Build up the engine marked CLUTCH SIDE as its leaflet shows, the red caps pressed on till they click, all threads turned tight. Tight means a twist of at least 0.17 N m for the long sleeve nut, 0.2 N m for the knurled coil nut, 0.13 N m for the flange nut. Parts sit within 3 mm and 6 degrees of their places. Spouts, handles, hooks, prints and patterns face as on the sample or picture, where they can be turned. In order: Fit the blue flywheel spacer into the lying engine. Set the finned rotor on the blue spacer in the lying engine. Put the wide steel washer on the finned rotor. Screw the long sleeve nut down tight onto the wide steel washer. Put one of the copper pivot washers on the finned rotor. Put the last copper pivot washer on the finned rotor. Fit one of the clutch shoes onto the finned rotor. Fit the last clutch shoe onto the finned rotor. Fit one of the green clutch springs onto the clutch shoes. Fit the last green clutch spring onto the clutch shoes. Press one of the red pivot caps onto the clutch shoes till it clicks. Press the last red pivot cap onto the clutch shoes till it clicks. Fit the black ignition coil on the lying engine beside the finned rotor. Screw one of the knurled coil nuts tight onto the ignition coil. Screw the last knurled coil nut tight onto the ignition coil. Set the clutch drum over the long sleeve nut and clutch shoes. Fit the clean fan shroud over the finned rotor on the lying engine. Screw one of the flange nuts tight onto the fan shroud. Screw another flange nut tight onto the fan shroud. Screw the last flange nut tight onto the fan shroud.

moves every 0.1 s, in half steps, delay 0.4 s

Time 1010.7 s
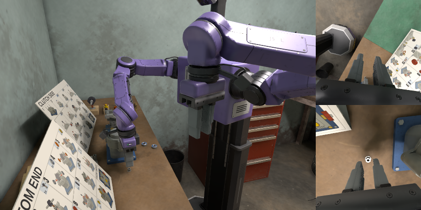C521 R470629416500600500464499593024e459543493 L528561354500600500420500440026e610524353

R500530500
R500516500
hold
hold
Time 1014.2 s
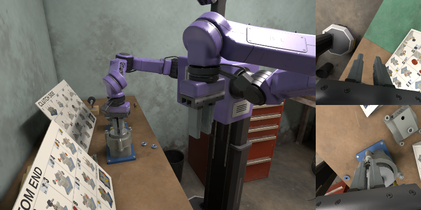C521 R460603431500600500400500506011e453540514 L528561354500600500420500440026e610524353

R500520500
R500514500
hold
hold
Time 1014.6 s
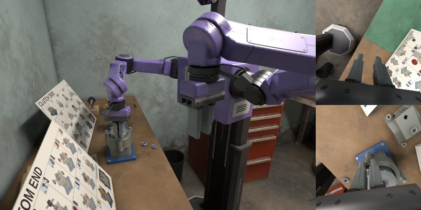C521 R460607431500600500400500506011e453542514 L528561354500600500420500440026e610524353

R500502500500544500500e501494498
R500502500500588500500
R500502500500622500500e505468492
R500502500500630500500
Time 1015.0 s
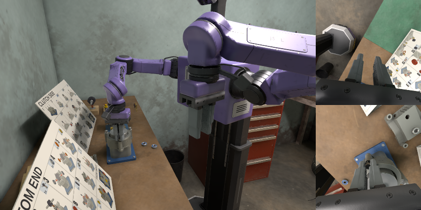C521 R460609430500600500400500506011e453543514 L528561354500600500420500440026e610524353

R500502500500632500500e507466493
R500502500501632498500
R500502500501632498500
R500502500500632500500e512462489
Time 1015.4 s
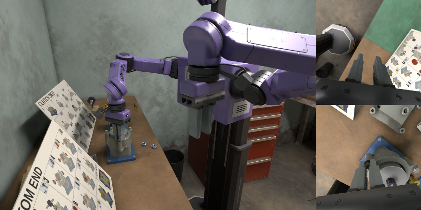C521 R460609430500600500422500562011e454538513 L528561354500600500420500440026e610524353

R500502500500632500500
R500502500500630500500
R500502500501630498500e517458485
R500502500501630498500e517462485
